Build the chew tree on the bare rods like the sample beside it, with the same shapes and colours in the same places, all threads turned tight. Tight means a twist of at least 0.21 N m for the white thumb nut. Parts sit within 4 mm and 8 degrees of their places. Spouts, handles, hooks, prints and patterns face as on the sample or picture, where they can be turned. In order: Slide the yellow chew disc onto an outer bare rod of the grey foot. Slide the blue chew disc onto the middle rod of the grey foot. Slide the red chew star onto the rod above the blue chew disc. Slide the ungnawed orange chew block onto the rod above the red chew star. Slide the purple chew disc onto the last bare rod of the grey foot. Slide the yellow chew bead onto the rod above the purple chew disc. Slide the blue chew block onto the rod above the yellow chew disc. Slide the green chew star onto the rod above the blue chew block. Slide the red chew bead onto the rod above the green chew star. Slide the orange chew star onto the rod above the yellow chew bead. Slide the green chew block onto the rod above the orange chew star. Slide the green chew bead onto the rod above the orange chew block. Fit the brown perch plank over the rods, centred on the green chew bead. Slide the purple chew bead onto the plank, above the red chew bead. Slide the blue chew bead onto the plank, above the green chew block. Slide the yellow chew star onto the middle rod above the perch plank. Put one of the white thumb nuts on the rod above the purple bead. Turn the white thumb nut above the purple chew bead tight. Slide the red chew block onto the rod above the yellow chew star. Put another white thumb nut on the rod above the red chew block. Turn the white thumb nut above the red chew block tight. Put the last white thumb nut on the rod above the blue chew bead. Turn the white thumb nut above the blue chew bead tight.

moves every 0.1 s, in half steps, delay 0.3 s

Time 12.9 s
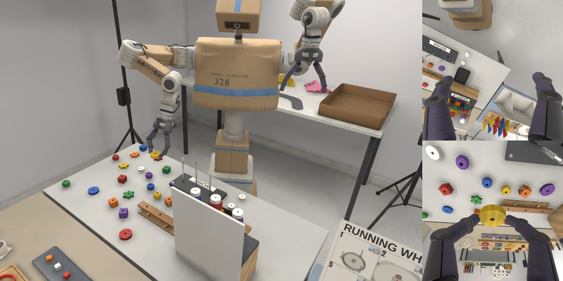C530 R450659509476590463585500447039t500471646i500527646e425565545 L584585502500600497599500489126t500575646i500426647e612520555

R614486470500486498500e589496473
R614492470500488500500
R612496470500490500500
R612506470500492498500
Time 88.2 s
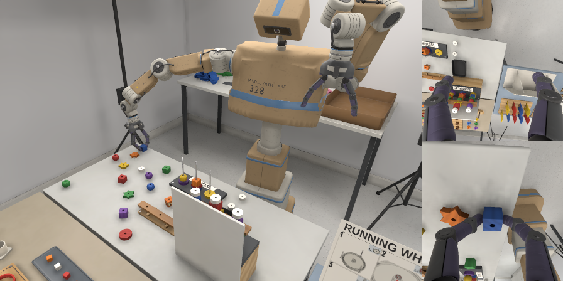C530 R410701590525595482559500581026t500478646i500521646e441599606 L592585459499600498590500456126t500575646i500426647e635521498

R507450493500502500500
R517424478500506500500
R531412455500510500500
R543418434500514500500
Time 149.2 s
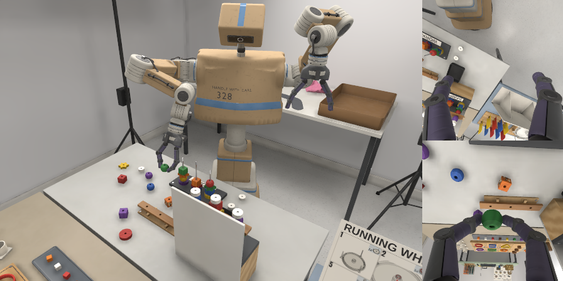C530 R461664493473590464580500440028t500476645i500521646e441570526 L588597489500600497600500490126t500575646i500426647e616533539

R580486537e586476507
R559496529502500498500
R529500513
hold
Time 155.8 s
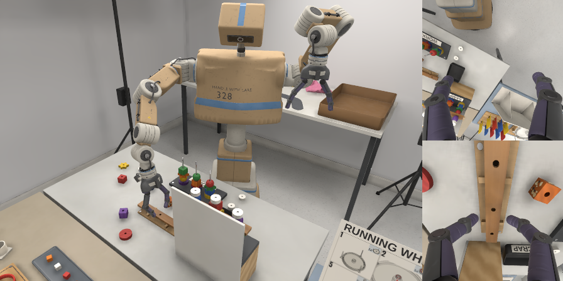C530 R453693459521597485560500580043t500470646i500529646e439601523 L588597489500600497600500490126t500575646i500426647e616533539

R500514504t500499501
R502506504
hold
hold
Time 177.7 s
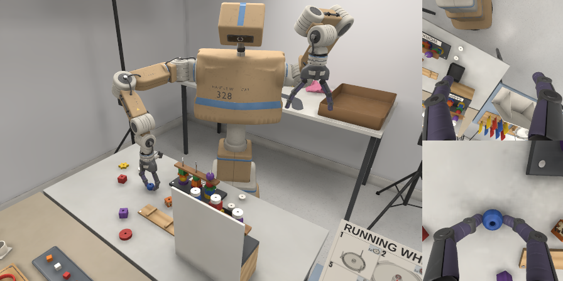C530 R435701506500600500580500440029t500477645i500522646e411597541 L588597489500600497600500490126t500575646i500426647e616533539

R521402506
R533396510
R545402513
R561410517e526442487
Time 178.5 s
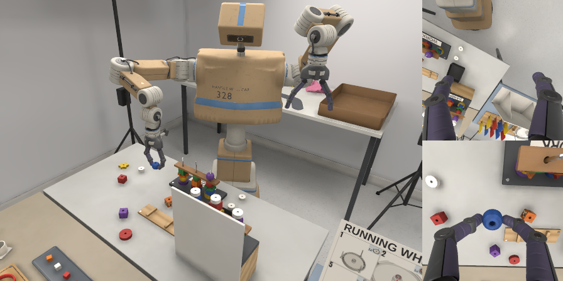C530 R445672508500600499580499440029t500477646i500522646e411581544 L587597489500600497600500490126t500575646i500426647e616533539

R592470524e558472466
R571502518e548496465
R543524513
R521522508
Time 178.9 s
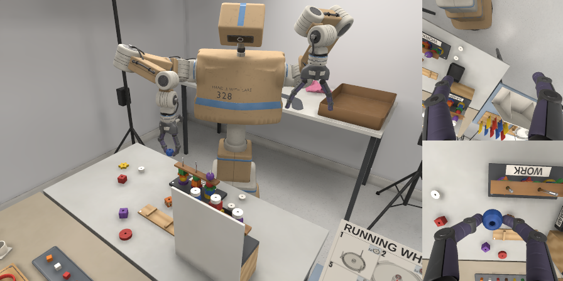C530 R464658513499600499580500440029t500477646i500522646e423567538 L588597489500600497600500490126t500575646i500426647e616533539

hold
hold
hold
hold
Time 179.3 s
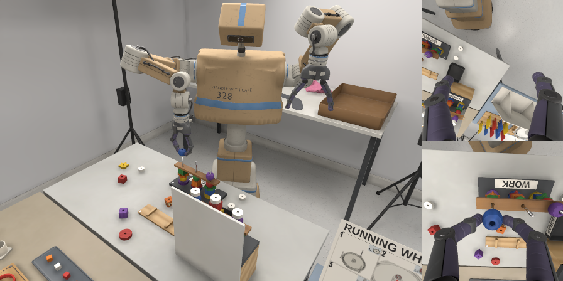C530 R472662515500600500580500440029t500477646i500522646e427569534 L588597489500600497600500490126t500575646i500426647e616533539

hold
R498498502
hold
hold
R500498502
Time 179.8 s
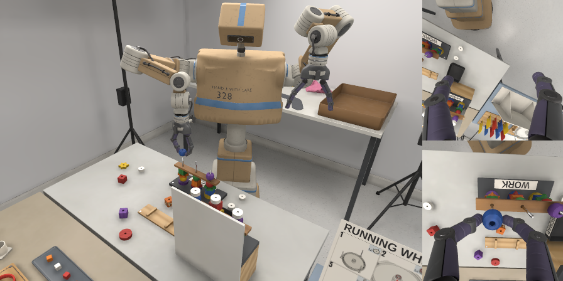C530 R472662515500600500580500440029t500477646i500522646e427569534 L588597489500600497600500490126t500575646i500426647e616533539

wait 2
R502510502
R502522502
R500530500
R500534502
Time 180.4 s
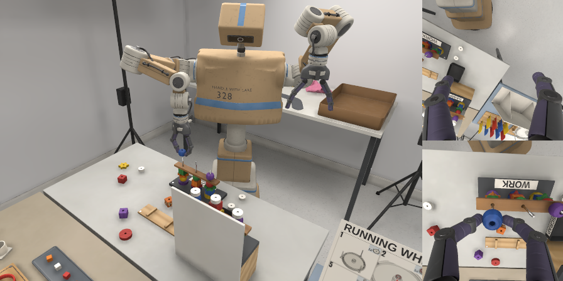C530 R471662515500600500580500440029t500477646i500522646e427570534 L588597489500600497600500490126t500575646i500426647e616533539

R500540502
R500544502
R502534502
R502522504
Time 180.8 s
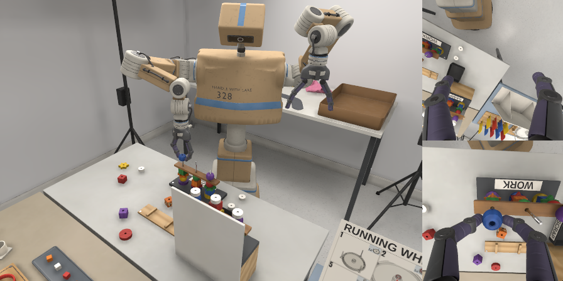C530 R471670514500600500580500440029t500477646i500522646e427575531 L588597489500600497600500490126t500575646i500426647e616533539

hold
R500502502
hold
R500498502
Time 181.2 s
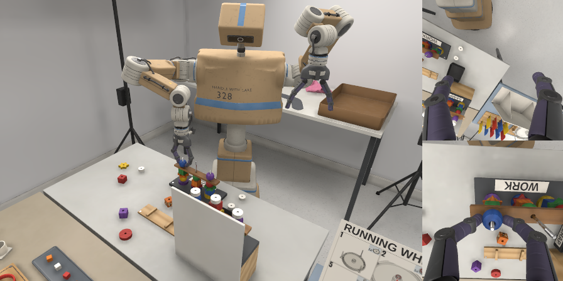C530 R471676515500600500580500440029t500477646i500522646e428579530 L588597489500600497600500490126t500575646i500426647e616533539

Rt500508497i500489497
Rt500503499i500495499
R500496502t500499500i500501500
R500494502t500497500i500503500
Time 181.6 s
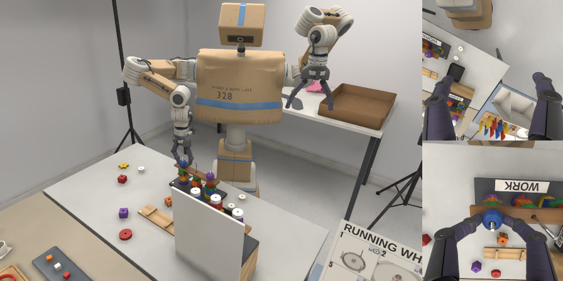C530 R471676515500600500580500440029t500477646i500522646e428579530 L588597489500600497600500490126t500575646i500426647e616533539

R502492502t500495500i500504500
R502484502t500493500i500507500
R502474502t500495500
R500462502i500504500
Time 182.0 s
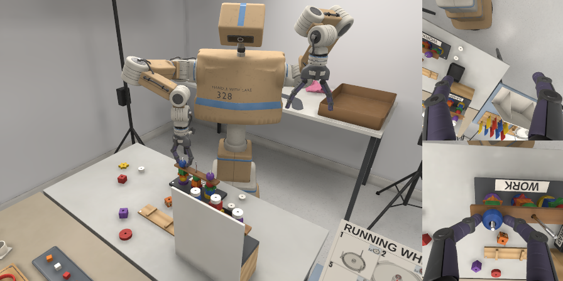C530 R471675514500600500580500440035t500473646i500525646e428579530 L588597489500600497600500490126t500575646i500426647e616533539

R496450502
R479444506e483462526
R459440510
R440450512
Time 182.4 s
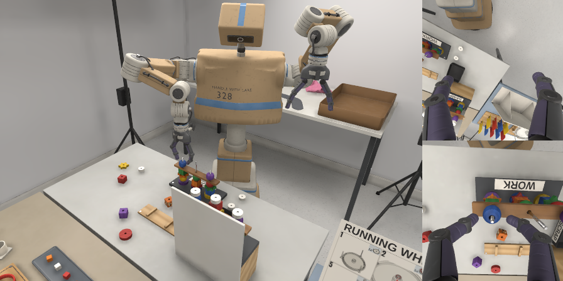C530 R471668514500600500580500440046t500469646i500531646e427574532 L588597489500600497600500490126t500575646i500426647e616533539

R429460508
R435474507
R451480505
R472488503
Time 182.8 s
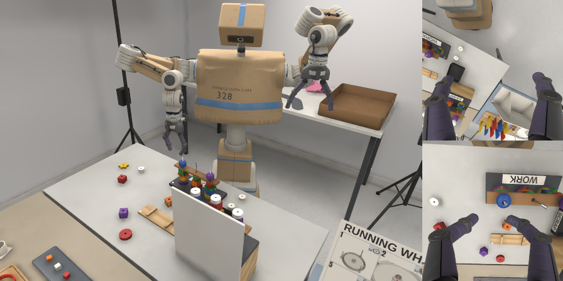C530 R460658516500600499580499440046t500469646i500531646e417569542 L588597489500600497600500490126t500575646i500426647e616533539

hold
hold
hold
hold
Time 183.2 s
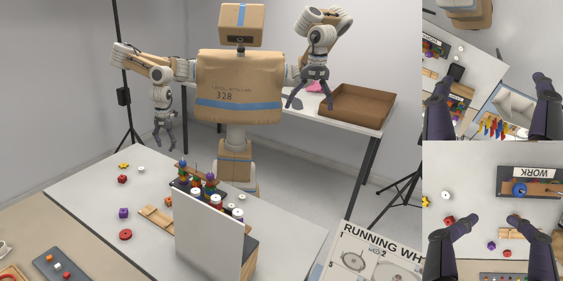C530 R453656516500600500580500440046t500469646i500531646e413569547 L588597489500600497600500490126t500575646i500426647e616534539

hold
B500506497
B500518491
B501533483
B501546476
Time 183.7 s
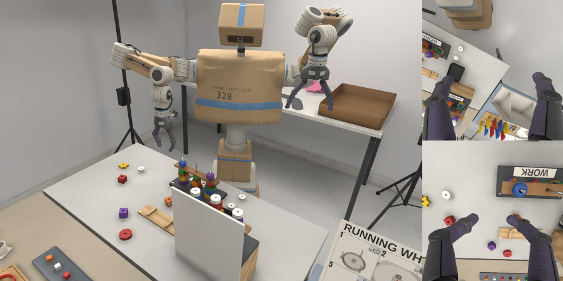C530 R453656516500600500580500440046t500469646i500531646e413569547 L588597489500600497600500490126t500575646i500426647e616533539

B502557470
R504496502 B502562467
B502563466
B502560468
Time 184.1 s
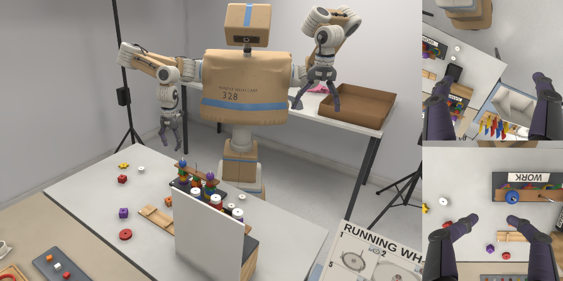C530 R461656518500600500578500437046t500469646i500531646e423568550 L595597486500600497599500486126t500575646i500426647e626534534

B502553472
B501543478
B500530485
B500514493
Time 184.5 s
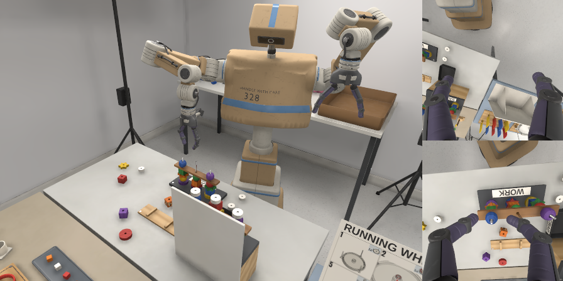C530 R480656522500600500571500430046t500469646i500531646e445569558 L610597477499600497597500477126t500575646i500426647e644534522

hold
hold
hold
hold
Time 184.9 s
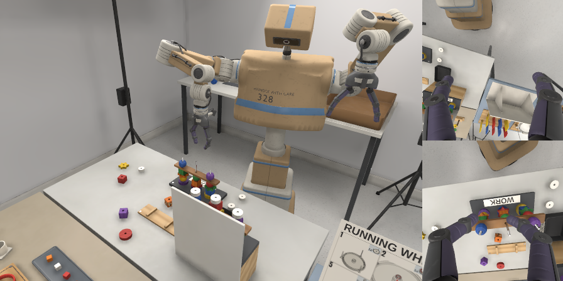C530 R491656523500600500568500427046t500469646i500531646e456569561 L619597471499600498596500472126t500575646i500426647e654533516

hold
hold
hold
hold
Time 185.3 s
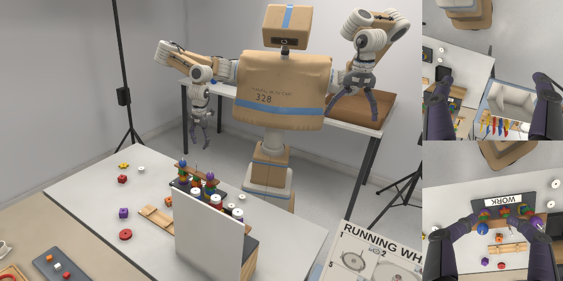C530 R490656523500600500568500427046t500469646i500531646e456569560 L617597472499600498596500472126t500575646i500426647e654533516

R473504511500502500500e492496517
R444512518498504502500e478502540
R417520525498506502500e466518557
R402526530498508504500
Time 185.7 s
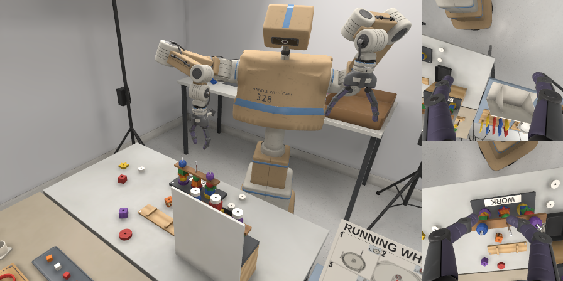C530 R490656523500600500568500427046t500469646i500531646e455568561 L617597472499600497596500472126t500575646i500426647e654533516

R394530533497512506500
R394530533495514506500
R394532533495518508500
R396530533495522510500
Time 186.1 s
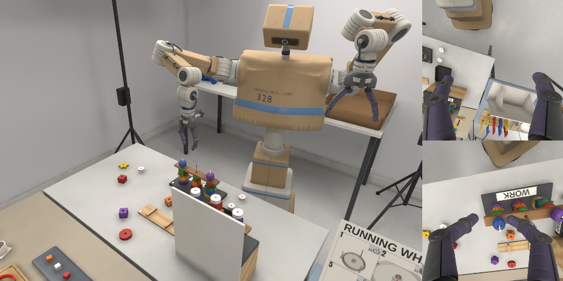C530 R472661528499600499564500424046t500469646i500531646e448574575 L617597472499600497596500472126t500575646i500426647e654534516

R394530533495526511500
R394530533493528513500
R394532531493528513500
R396530529495526513500
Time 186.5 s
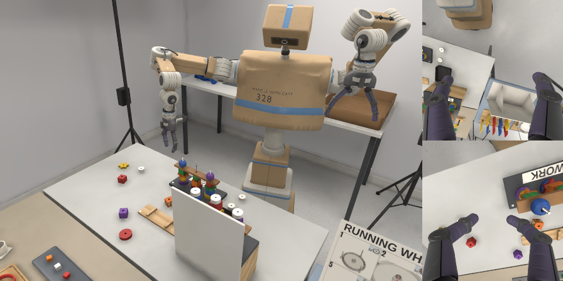C530 R453667533495600496556499417046t500469646i500531646e444581585 L617597472499600497596500472126t500575646i500426647e654534516

R394528529497526514500
R392526529497524514500e497526514
R392526529497520512500e495526506
R392528531497516510500e499520492
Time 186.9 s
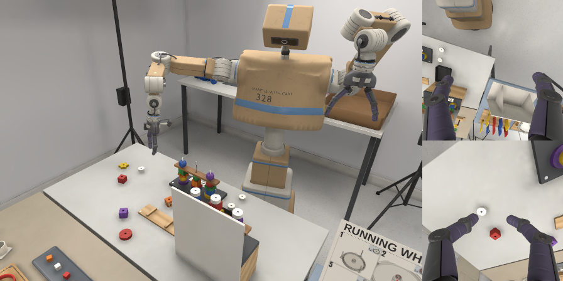C530 R428675540486599494537499407046t500469646i500531646e442589595 L617597472499600497596500472126t500575646i500426647e654534516

R401536525497512508500e498518478
R409546522497510508500e500524464
R436552513499506506500
R467548506500504504500
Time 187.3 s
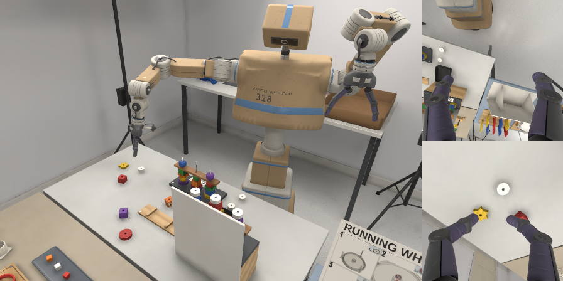C530 R406682547480598495524500403046t500469646i500531646e442594594 L617597472499600497596500472126t500575646i500426647e654534516

R490530501498502504500
hold
hold
hold
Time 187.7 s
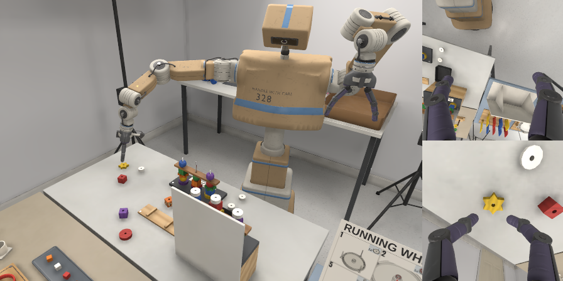C530 R394692550477597496520501402046t500468646i500531646e442597589 L617597472499600497596500472126t500575646i500426647e654534516

hold
hold
R504496500
R506496501
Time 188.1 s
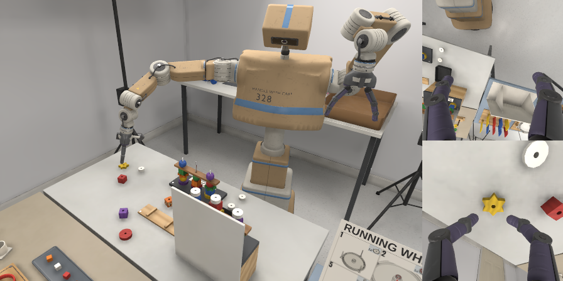C530 R394693549476597495520500402046t500468646i500531646e442598589 L617597472499600497596500472126t500575646i500426647e654534516

hold
hold
hold
R504508500
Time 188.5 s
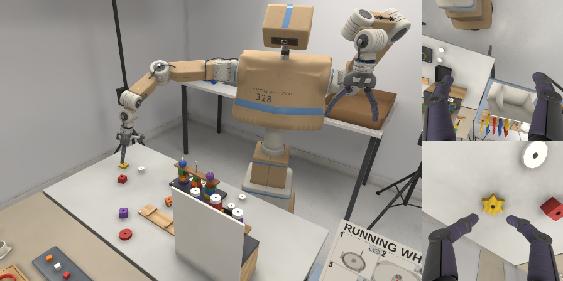C530 R394693549476597495520500402046t500468646i500531646e442598589 L617597472499600497596500472126t500575646i500426647e654534516

R504522500
R502528500
R502528500
R504524502
R504520502
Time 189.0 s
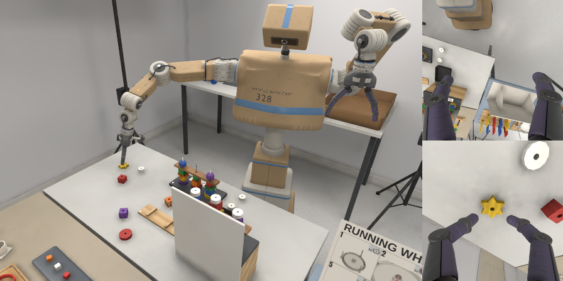C530 R394697549476597495520500402046t500468646i500531646e443600587 L617597472499600497596500472126t500575646i500426647e654534516

hold
R502500502
R502496502500500500500
hold
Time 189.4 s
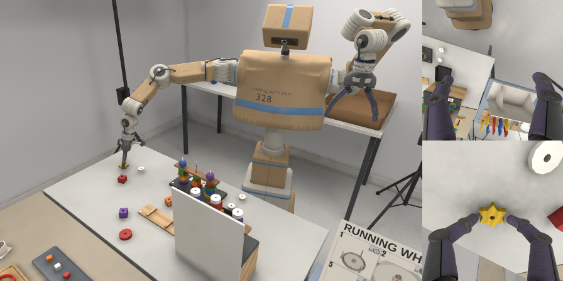C530 R394702549476597495520500402046t500468646i500531646e443602585 L617597472499600497596500472126t500575646i500426647e654534516

hold
hold
hold
hold
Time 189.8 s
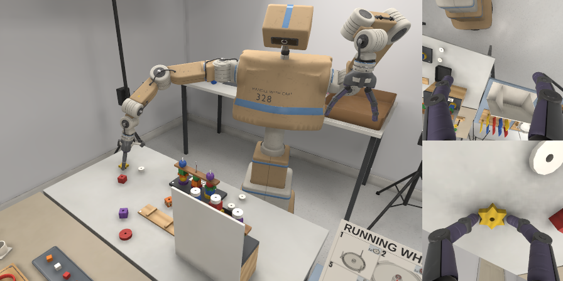C530 R394702549476597495520500402046t500468646i500531646e443602585 L617597472499600497596500472126t500575646i500426647e654534516

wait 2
Rt500511500i500489500
Rt500503499i500495499
Rt500503500i500497500
Rt500504500i500495500
Rt500504501i500496501
Rt500501500i500499500
Rt500504498i500493497
R502496502t500510496i500485494
Rt500514495i500479492
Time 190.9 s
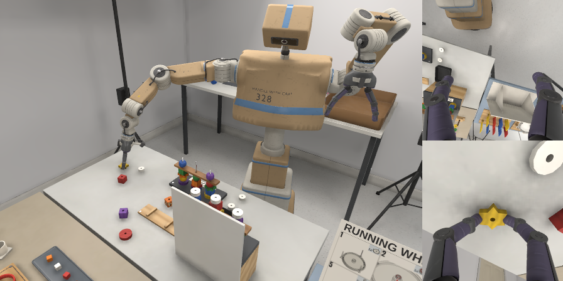C530 R394702549476597495520500402033t500475646i500524647e443602585 L617597472499600497596500472126t500575646i500426647e654534516

Ri500481494
R506480503i500481494
R506452501
R512422497500498500500t500514496
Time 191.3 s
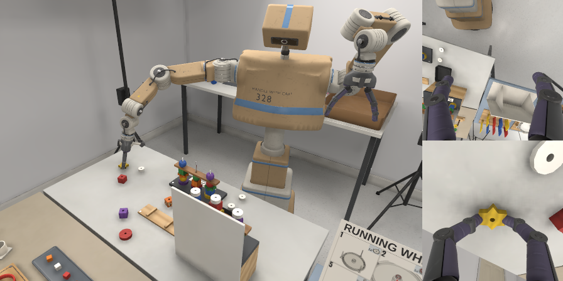C530 R394702549476597495520500402029t500476645i500522646e443602585 L617597472499600497596500472126t500575646i500426647e654534516

R523402492500494500500
R538394484500490500500
R553398478502490500500
R570412469502486500500
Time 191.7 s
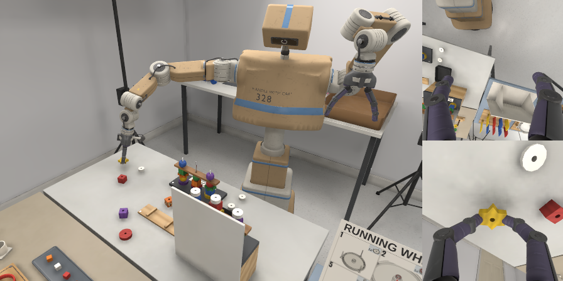C530 R396692549476597494521500402029t500477645i500522646e442599589 L617597472499600498596500472126t500575646i500426647e654534516

R585428461502484500500
R593442460500480498500
R599448456500476498500e502478480
R599454454500474498500e503470470
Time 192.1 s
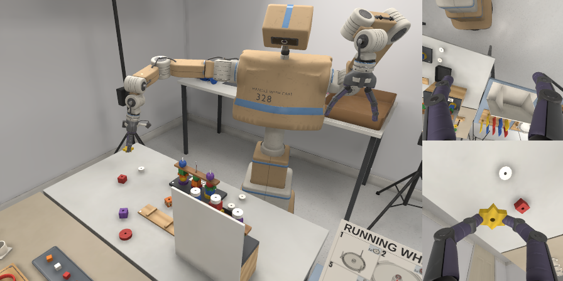C530 R409672542476597492531500405029t500477645i500523646e442593596 L617597472499600498596500472126t500575646i500426647e654534516

R599458454502472498500e504462462
R601460455502470498500e507460456
R603462455500468498500e511454453
R603466455500470498500e516450447
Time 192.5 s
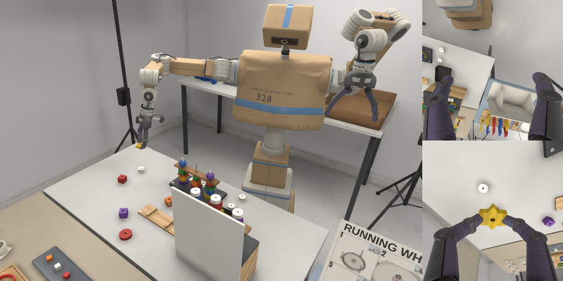C530 R426663534478597488545500411029t500477645i500523646e442589594 L617597472499600498596500472126t500575646i500426647e654534515

R606468453500470498500e523440440
R604472453500472498500
R606474453500476498500
R606480453500480498500e540456424
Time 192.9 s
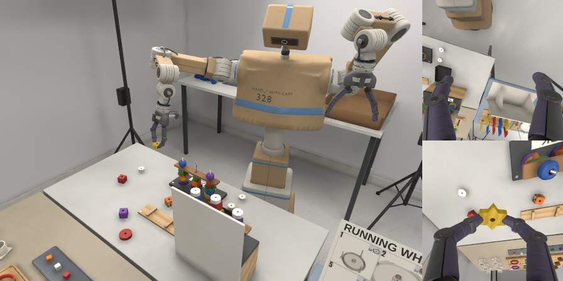C530 R448656523481597484565500424029t500477645i500523646e445577582 L617597472499600497596500472126t500575646i500426647e654534516

R608484453500482498500e551450421
R603492455500486498500e555460421
R601506455500488498500
R584524463500492498500
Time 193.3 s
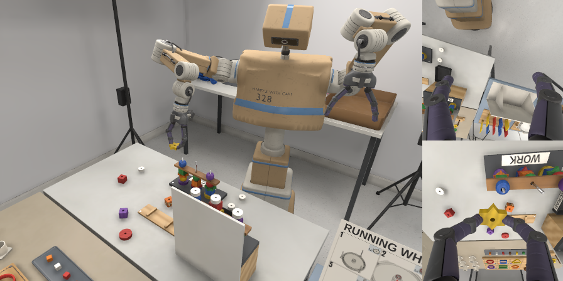C530 R469652512483597482576501435029t500477645i500523646e453567567 L617597472499600497596500472126t500575646i500426647e654534516

R555538478498494498500
R527536491
R508518499
hold
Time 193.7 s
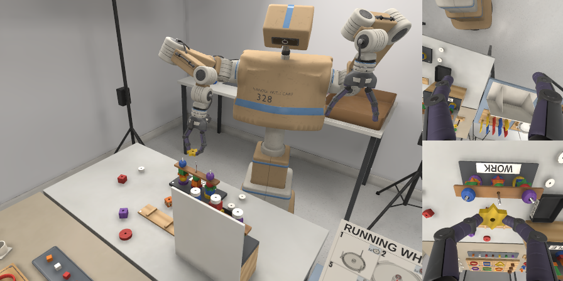C530 R486657504485597481580501440029t500477645i500523646e463566552 L618597472499600497596500472126t500575646i500426647e654534516

hold
hold
hold
hold
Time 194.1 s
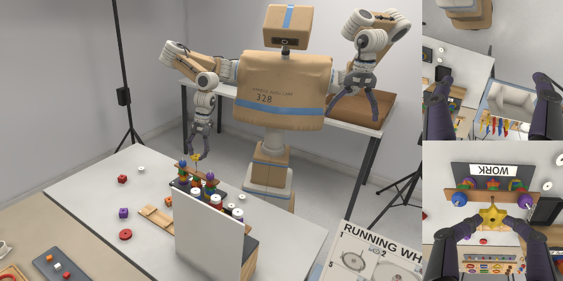C530 R487659504486597480580500440029t500477645i500523646e463568551 L617597472499600497596500472126t500575646i500426647e654534516

R500498502
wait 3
R502510502
R502524502500498502500
R502536502
R502542502
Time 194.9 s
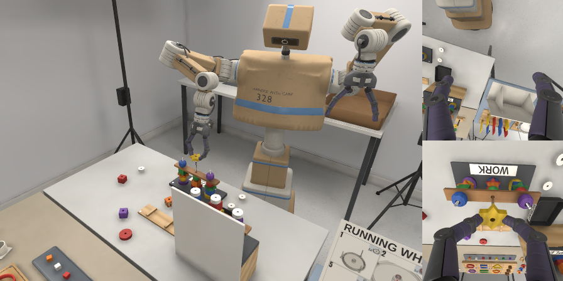C530 R487660504486597480580499440029t500477645i500523646e462568551 L617597472499600497596500472126t500575646i500426647e654534516

R502550502
R500556504e504534480
R502544502e502530486
R502526502e499526492
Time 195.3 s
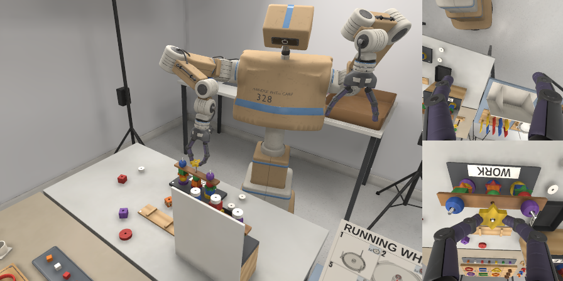C530 R487669504485597480581500441029t500477645i500523646e462574548 L617597472499600497596500472126t500575646i500426647e654534516

R502510502
hold
hold
R502496502t500510497i500485495
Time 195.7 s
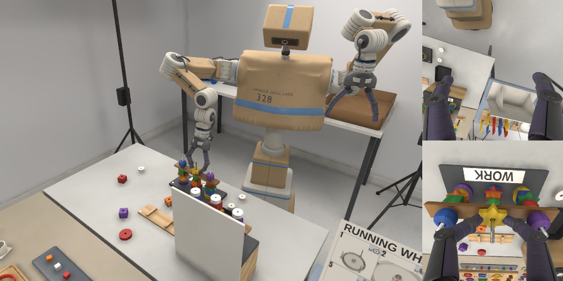C530 R487676504485597480581500441029t500477645i500523646e462579546 L617597472499600497596500472126t500575646i500426647e654534516

R502494502t500503499i500495499
Rt500499500i500501500
R502494502t500497500i500503500
R502492502t500495500i500505500
R500488502t500491500i500509500
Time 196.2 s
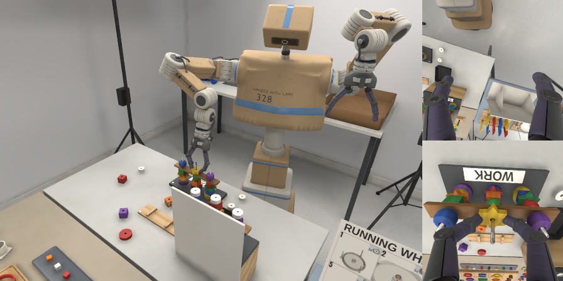C530 R487676504485597480581500441032t500476646i500524646e462579546 L617597472499600497596500472126t500575646i500426647e654534516

R500480502t500493500
R502468502i500505500
R506450501502498500500
R511436493502496498500
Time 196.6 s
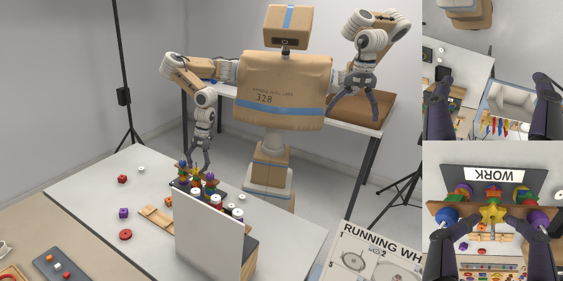C530 R486674504485597480581500441047t500468646i500531646e462577547 L617597472499600498596500472126t500575646i500426647e654534516

R529430475504490498500
R549434455506482497500
R569464443509474495500
R577494438509468495500e567498443
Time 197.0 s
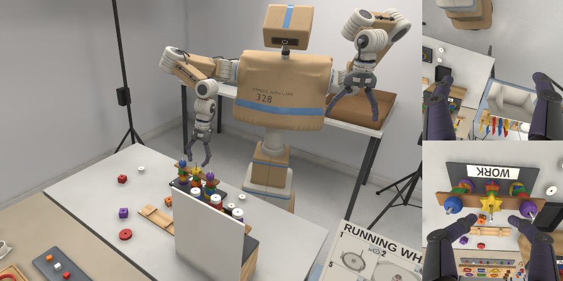C530 R488664503487597481582500442050t500466646i500533646e462573548 L617597472499600497596500472126t500575646i500426647e654534516

R573518443511466495500e569512441
R563530453511464495500e564524447
R559540460511464495500e562532452
R558550464510462497500
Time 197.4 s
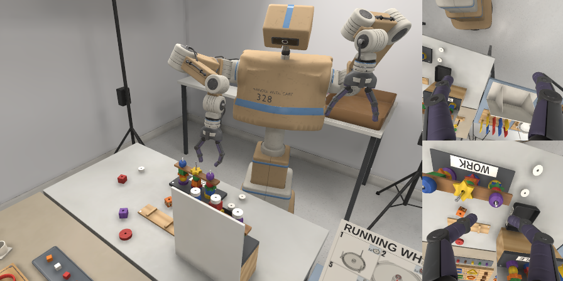C530 R502659491493599485591501459050t500466646i500533646e473569541 L618597472499600497596500472126t500575646i500426647e654534516

R556562468510464497500
R556574470510466497500
R547584475508472499500
R538592482506476501500
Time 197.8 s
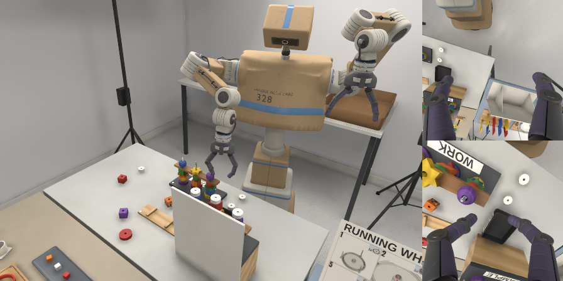C530 R515671481499600494599500488050t500466646i500533646e490577528 L618597472499600497596500472126t500575646i500426647e654534516

R521582490504484500500
R508562497500492500500
R502532500
R500512504
